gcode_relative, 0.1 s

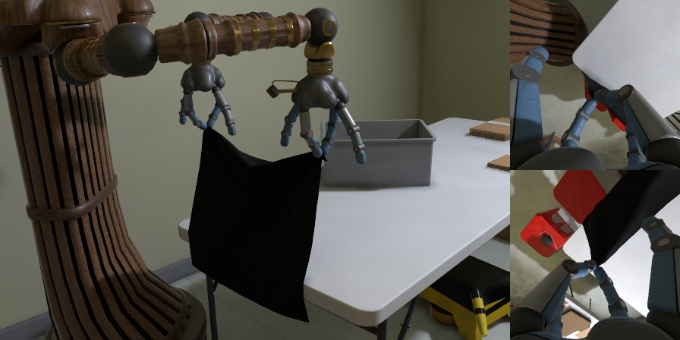R 735 -399 1067, 0 0 -100, 63 78 0, 0, tips 0 -9 179, 115 0 177, 0 10 179, -115 0 177. L 397 -122 1065, 0 0 -100, 63 78 0, 1, tips 0 11 174, 115 0 177, 0 -9 173, -116 0 177. Camera 750 -1613 1424, -13 94 -32, 99 12 -5

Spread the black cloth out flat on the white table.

T1 G91 G1 X11.4 Y13.4 Z-13.9 A0.2 B-0.6 C0.0 S0.0
T2 G91 G1 X11.6 Y13.6 Z-14.7 A0.2 B-0.4 C-0.1 S0.0
